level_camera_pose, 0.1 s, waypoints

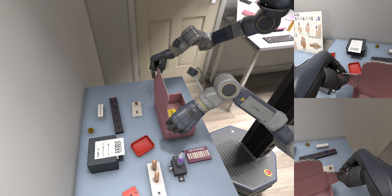R 31 548 678, -22 88 -42, -89 0 45, 0, tips 14 38 125, 16 54 126, 6 44 74, -10 40 66, -22 39 59. L 76 548 405, -35 88 32, 70 1 72, 0, tips 15 -36 124, 17 -53 126, 6 -44 75, -10 -40 66, -21 -39 60. Base. Camera 723, -1 72 70, 100 2 0
R508637420478588458411500545000t500500500i500500500m500500500r500500500l500500500 L519637351465588532570501572000t500500500i500500500m500500500r500500500l500500500 B500500500

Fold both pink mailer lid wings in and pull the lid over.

R509637419471587461419499558000t503519492i504479490m500500498r500500498l501500498 L520637352460587527558501582000t502489496i502515494m500500497r500500498l500500498
